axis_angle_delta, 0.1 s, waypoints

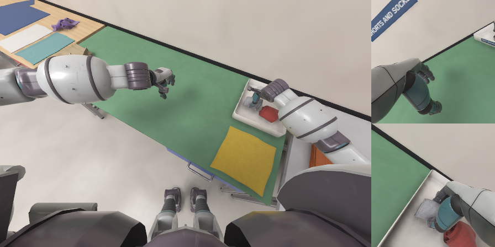R 607 -438 837, -5 3 -100, 87 -49 -6, 28, tips 21 33 153, 30 82 155, 6 81 155. L 585 96 992, 13 -5 -99, -93 34 -14, 70, tips 21 -12 153, 30 -103 154, 6 -103 154. Base. Head 0 63. Camera 112 0 1513, 45 0 -89, 0 -100 0

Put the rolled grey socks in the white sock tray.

right position: 0.0 0.0 0.0; rotation: 0.65 -0.76 0.05 0.4; gripper: 3.0; thumb: 0.0 -0.1 0.0; index: 0.0 0.1 0.0; middle: 0.0 0.1 0.0
left position: 0.0 0.0 0.0; rotation: 0.43 0.20 -0.88 0.9; gripper: 7.0; thumb: 0.0 0.0 0.0; index: 0.0 0.0 0.0; middle: 0.0 0.0 0.0
base: 0.0 0.0 0.0
